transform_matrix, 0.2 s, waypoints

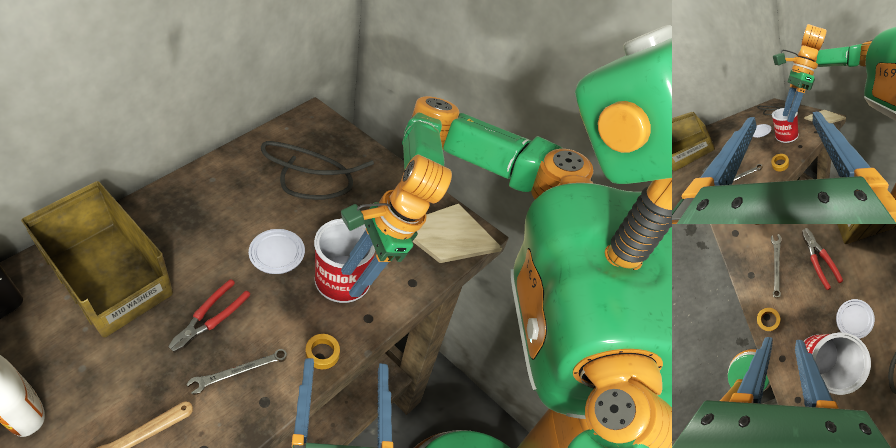R 374 -87 161, 38 10 -92, 33 -94 3, 32. L 382 120 256, -1 -100 -7, -100 1 -1, 80. Camera 400 429 905, 1 -64 -76, -100 -5 3
right matrix: 0.864 0.335 0.376 0.374 0.321 -0.942 0.101 -0.087 0.388 0.034 -0.921 0.161; gripper: 0.032
left matrix: -0.009 -1.000 -0.009 0.382 -0.072 0.010 -0.997 0.120 0.997 -0.008 -0.072 0.256; gripper: 0.080

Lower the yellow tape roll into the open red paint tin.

right matrix: 0.876 0.361 0.318 0.389 0.348 -0.932 0.099 -0.056 0.333 0.024 -0.943 0.119
left matrix: -0.010 -1.000 -0.010 0.382 -0.071 0.011 -0.997 0.120 0.997 -0.009 -0.071 0.256
